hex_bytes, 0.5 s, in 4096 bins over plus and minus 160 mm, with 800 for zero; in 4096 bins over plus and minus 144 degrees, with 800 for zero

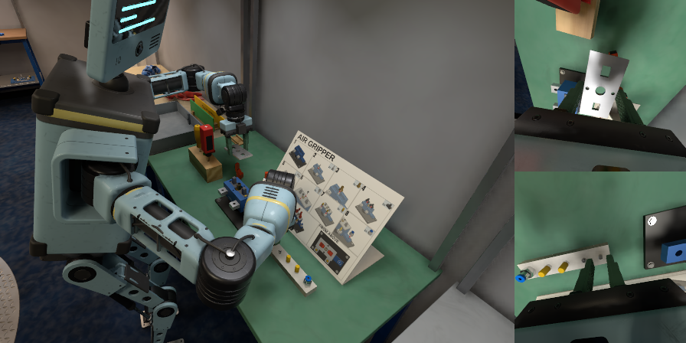R 72 670 587, -1 100 0, -55 -1 83, 23. L -55 567 924, 6 99 -11, 83 1 56, 58. Base. Camera 1578, 2 58 81, 100 -3 0

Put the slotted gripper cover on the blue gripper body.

800800800800800800C992D54F68F47FF7DF7FF90A800800800
